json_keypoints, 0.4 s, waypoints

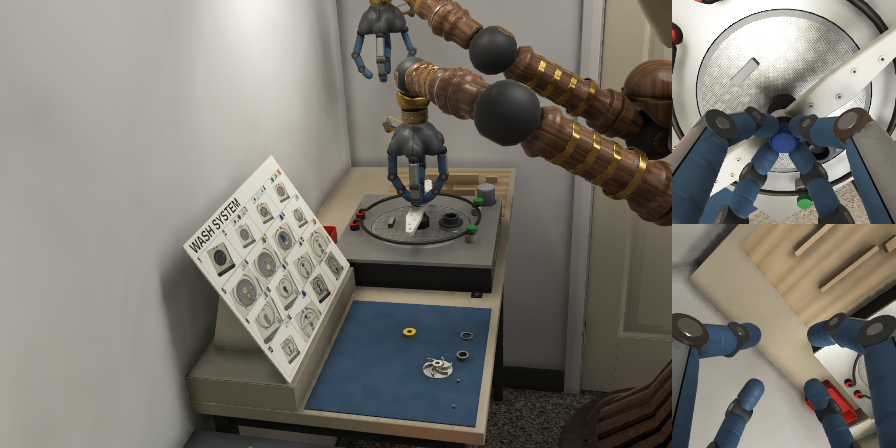R 743 -420 1215, 0 0 -100, 0 100 0, 67, tips 0 -43 179, 44 0 178, 0 44 178, -44 0 178. L 637 -46 1011, 0 0 -100, -5 -100 0, 22, tips 0 21 179, 21 0 179, 0 -21 178, -21 0 179. Camera 507 1494 1679, 19 -88 -43, -98 -17 -10
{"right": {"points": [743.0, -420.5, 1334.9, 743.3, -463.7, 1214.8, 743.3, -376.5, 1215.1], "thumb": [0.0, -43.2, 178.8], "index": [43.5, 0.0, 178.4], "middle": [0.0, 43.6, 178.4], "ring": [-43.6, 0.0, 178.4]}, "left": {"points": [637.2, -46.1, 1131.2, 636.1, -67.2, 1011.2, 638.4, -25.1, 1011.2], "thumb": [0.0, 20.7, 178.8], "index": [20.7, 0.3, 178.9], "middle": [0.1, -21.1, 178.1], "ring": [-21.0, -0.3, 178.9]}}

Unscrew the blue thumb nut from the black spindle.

{"right": {"points": [743.0, -420.2, 1335.0, 743.3, -463.8, 1214.9, 743.3, -376.1, 1215.1], "thumb": [0.0, -43.4, 178.8], "index": [43.9, 0.0, 178.6], "middle": [0.0, 43.9, 178.6], "ring": [-43.9, 0.0, 178.6]}, "left": {"points": [637.4, -45.8, 1132.0, 633.9, -68.8, 1011.9, 641.0, -22.6, 1012.0], "thumb": [0.0, 24.0, 179.2], "index": [23.0, 0.0, 179.4], "middle": [-0.1, -23.4, 178.5], "ring": [-24.0, -0.2, 179.3]}}
